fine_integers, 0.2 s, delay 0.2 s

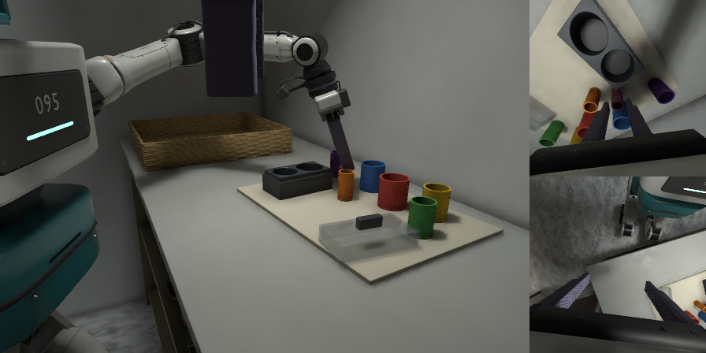R 399 -187 1084, 0 0 -100, 0 100 0, 128. L 584 373 853, 34 -2 -94, 5 100 0, 38. Base. Camera 420 -449 1094, -2 95 -31, 100 2 -1
39866,-18655,108393,23,31416,10,12800,58372,37304,85344,653,27924,-126,3814,0,0,0

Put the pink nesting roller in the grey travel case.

39864,-18656,108392,23,31416,11,12800,58356,37284,85359,652,27931,-130,2443,11,2,4
